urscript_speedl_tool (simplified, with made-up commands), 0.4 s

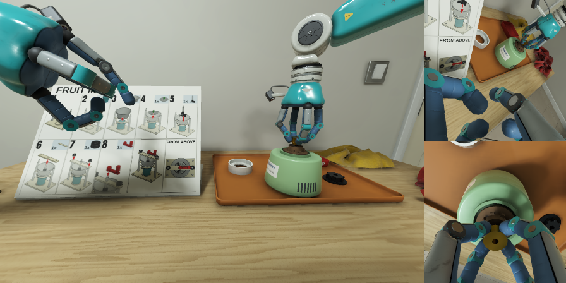R 209 76 341, 0 100 -1, 98 0 -21, 18, tips 0 -16 122, 16 0 122, 0 16 122, -16 0 122. L -127 -10 215, 73 47 50, 40 -88 26, 6, tips 0 0 123, 19 0 91, 0 -19 91, -19 0 91. Base. Camera 206, 0 24 97, 100 0 0

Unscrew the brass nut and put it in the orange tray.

right: speedl(in_tool([-0.001, 0.000, 0.000, 0.01, 0.00, -2.06]), a=5)
right: rq_move(248)
right: set_thumb([0.000, 0.000, 0.000])
right: set_index([0.000, 0.000, 0.000])
right: set_middle([0.000, 0.000, 0.000])
right: set_ring([0.000, 0.000, 0.000])
left: speedl(in_tool([0.000, 0.000, 0.000, 0.00, 0.00, 0.00]), a=5)
left: rq_move(244)
left: set_thumb([0.000, 0.000, 0.000])
left: set_index([0.000, 0.000, 0.000])
left: set_middle([0.000, 0.000, 0.000])
left: set_ring([0.000, 0.000, 0.000])
set_base([0.000, 0.000, 0.000])
